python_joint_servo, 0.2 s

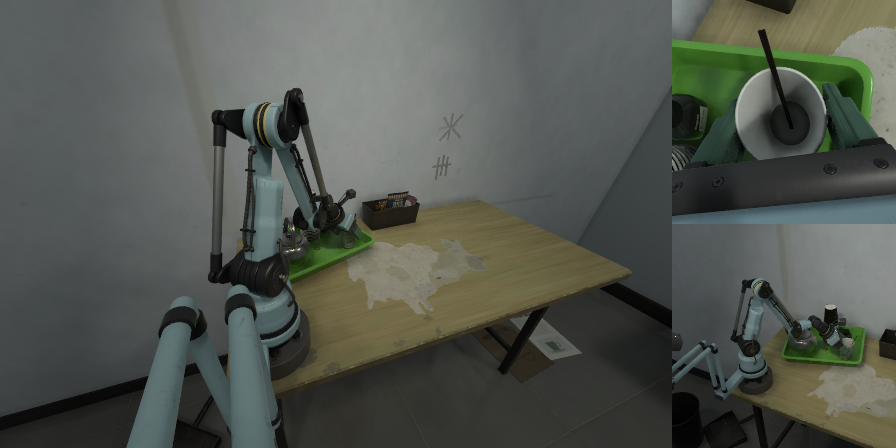R joints -53 20 154 -15 51 -157, 296 317 809, 54 38 -75, 58 -82 0, 72. Camera 28 -354 1243, 27 83 -49, 95 -31 0
arm.servo_j([-0.918, 0.354, 2.687, -0.257, 0.888, -2.744])
arm.gripper.move(0.072)

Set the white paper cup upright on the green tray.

arm.gripper.move(0.094)
